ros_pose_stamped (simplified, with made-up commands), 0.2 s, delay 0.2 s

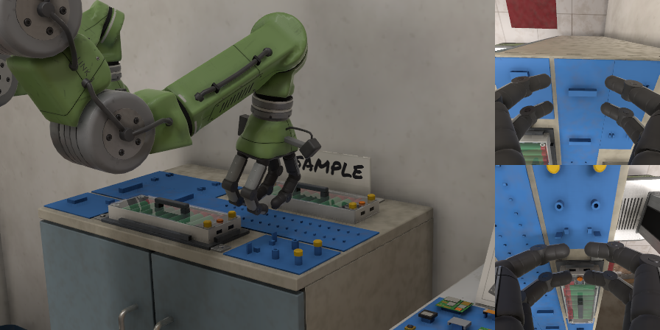R 404 -192 62, 0 19 -98, -100 1 0, 15, tips 18 -15 130, 18 15 131, -18 14 131, -18 -14 130. L 507 259 67, 0 0 -100, 100 -1 0, 59, tips 18 38 139, 18 -38 138, -18 -38 139, -18 37 138. Base. Camera -505 -939 427, 74 63 -24, 64 -77 -4
right_pose: {position: {x: 0.4039, y: -0.1924, z: 0.0623}, orientation: {x: -0.701, y: 0.707, z: 0.066, w: 0.066}}
right_gripper: {position: 0.0147}
right_thumb: {thumb_x: 0.0179, thumb_y: -0.0153, thumb_z: 0.1300}
right_index: {index_x: 0.0184, index_y: 0.0154, index_z: 0.1308}
right_middle: {middle_x: -0.0184, middle_y: 0.0144, middle_z: 0.1305}
right_ring: {ring_x: -0.0184, ring_y: -0.0145, ring_z: 0.1304}
left_pose: {position: {x: 0.5068, y: 0.2589, z: 0.0672}, orientation: {x: 0.711, y: 0.703, z: -0.001, w: 0.002}}
left_gripper: {position: 0.0593}
left_thumb: {thumb_x: 0.0183, thumb_y: 0.0378, thumb_z: 0.1385}
left_index: {index_x: 0.0184, index_y: -0.0375, index_z: 0.1384}
left_middle: {middle_x: -0.0184, middle_y: -0.0377, middle_z: 0.1385}
left_ring: {ring_x: -0.0184, ring_y: 0.0374, ring_z: 0.1384}
base: {forward: 0.0000, left: 0.0000, turn_left: 0.000}

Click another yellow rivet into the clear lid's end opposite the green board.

right_pose: {position: {x: 0.4251, y: -0.2624, z: 0.0493}, orientation: {x: -0.701, y: 0.708, z: 0.062, w: 0.063}}
right_gripper: {position: 0.0144}
right_thumb: {thumb_x: 0.0189, thumb_y: -0.0153, thumb_z: 0.1310}
right_index: {index_x: 0.0184, index_y: 0.0153, index_z: 0.1309}
right_middle: {middle_x: -0.0184, middle_y: 0.0147, middle_z: 0.1307}
right_ring: {ring_x: -0.0184, ring_y: -0.0148, ring_z: 0.1306}
left_pose: {position: {x: 0.5066, y: 0.2586, z: 0.0674}, orientation: {x: 0.711, y: 0.703, z: 0.000, w: 0.001}}
left_gripper: {position: 0.0596}
left_thumb: {thumb_x: 0.0183, thumb_y: 0.0374, thumb_z: 0.1382}
left_index: {index_x: 0.0184, index_y: -0.0373, index_z: 0.1381}
left_middle: {middle_x: -0.0184, middle_y: -0.0372, middle_z: 0.1383}
left_ring: {ring_x: -0.0184, ring_y: 0.0375, ring_z: 0.1388}
base: {forward: 0.0002, left: 0.0001, turn_left: 0.000}
